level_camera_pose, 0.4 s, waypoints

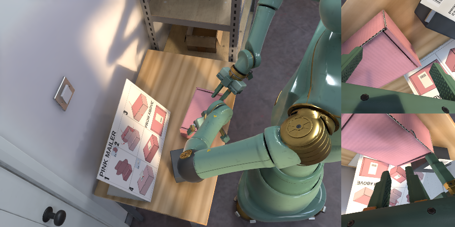R 45 1236 695, -59 71 -37, 61 10 -79, 25. L -22 1274 578, -31 94 16, -90 -23 -36, 109. Base. Camera 2153, -11 88 45, 99 12 0
R511809424441571463561510421025 L495819394469594516410477464109 B500500500

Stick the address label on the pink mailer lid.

R504809428448578466571518432025 L504817381433574509427436476109
